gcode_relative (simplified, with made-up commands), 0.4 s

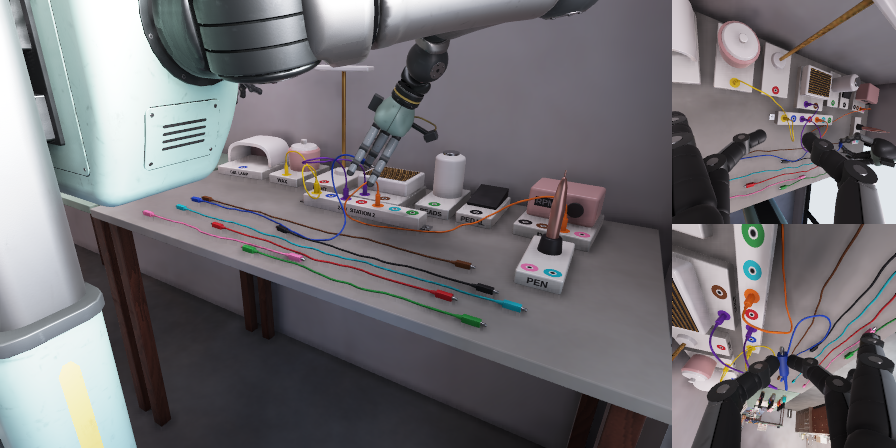R 554 -92 946, -1 49 -87, -94 -29 -15, 7, tips 0 -14 145, 23 89 140, 0 10 146, -23 83 144. L 633 271 1084, 31 -46 -83, 2 -87 49, 41, tips 0 30 145, 23 -102 129, 0 -28 147, -23 -101 131. Base. Camera -255 -529 1180, 77 50 -39, 54 -84 -1

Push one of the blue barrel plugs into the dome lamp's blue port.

T1 G91 G1 X33.4 Y96.0 Z33.7 A9.7 B-4.5 C4.7 S0.0
T1 M100 (middle) 0.0 1.5 1.4
T2 G91 G1 X1.0 Y-5.5 Z-3.3 A0.0 B-1.0 C-0.9 S40.2
